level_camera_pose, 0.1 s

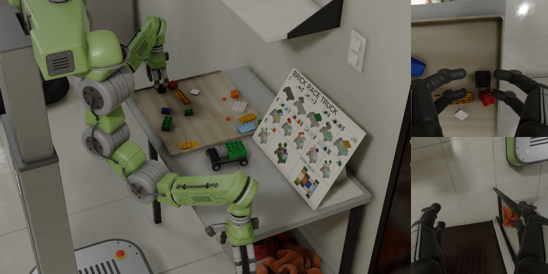R 87 1337 1205, 0 100 0, -28 0 96, 126, tips 18 -74 147, 18 74 147, -18 74 147, -18 -74 147. L -189 1392 2159, 0 100 -1, -33 1 94, 40, tips 18 28 131, 18 -28 130, -18 -28 130, -18 28 130. Base. Camera 1439, 0 61 79, 100 0 0
R522834551500600500472500596126t500500500i500500500m500500500r500500500 L453848790500600499467501594040t500500500i500500500m500500500r500500500 B500500500

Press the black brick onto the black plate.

L452848791500600500462500592040
